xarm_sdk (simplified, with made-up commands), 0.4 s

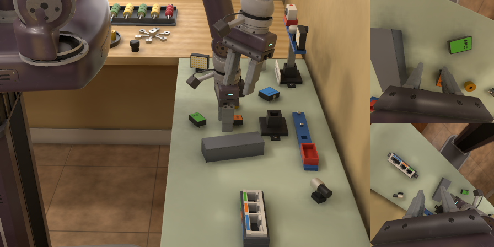R 422 -157 246, -18 -2 -98, -71 69 11, 40. L 425 37 32, 1 1 -100, -4 100 1, 46. Base. Camera 252 -1147 772, 5 85 -53, 100 -6 -1
right.set_servo_cartesian([422.3, -157.2, 246.1, 173.6, -8.0, -133.3])
right.set_gripper_position(365)
left.set_servo_cartesian([425.4, 37.4, 32.2, 179.3, 0.9, -177.9])
left.set_gripper_position(414)
base.move(0.0, 0.0, 0.0)

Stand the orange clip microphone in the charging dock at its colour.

right.set_servo_cartesian([424.7, -157.2, 245.4, 173.5, -8.1, -133.3])
left.set_servo_cartesian([423.1, 38.2, 28.5, 180.3, -0.1, -178.0])
left.set_gripper_position(415)
base.move(0.1, 0.0, 0.0)
